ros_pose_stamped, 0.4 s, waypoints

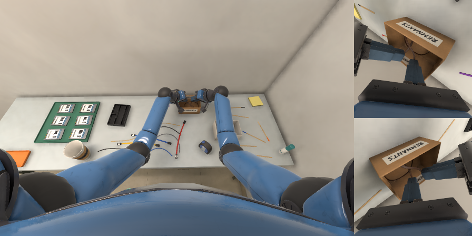R 669 -92 875, 40 54 -74, -8 82 56, 0. L 667 -41 875, 46 -49 -74, -2 83 -56, 0. Base. Camera 95 3 1596, 51 1 -86, 2 -100 0
right_pose: {position: {x: 0.6691, y: -0.0918, z: 0.8750}, orientation: {x: 0.025, y: 0.932, z: 0.297, w: 0.208}}
right_gripper: {position: 0.0000}
left_pose: {position: {x: 0.6670, y: -0.0411, z: 0.8753}, orientation: {x: -0.077, y: 0.929, z: -0.282, w: 0.226}}
left_gripper: {position: 0.0000}
base: {forward: 0.0000, left: 0.0000, turn_left: 0.000}

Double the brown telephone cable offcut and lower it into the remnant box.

right_pose: {position: {x: 0.6698, y: -0.0906, z: 0.8453}, orientation: {x: 0.031, y: 0.959, z: 0.268, w: 0.086}}
left_pose: {position: {x: 0.6684, y: -0.0419, z: 0.8454}, orientation: {x: -0.068, y: 0.956, z: -0.268, w: 0.095}}
base: {forward: 0.0001, left: -0.0001, turn_left: 0.000}
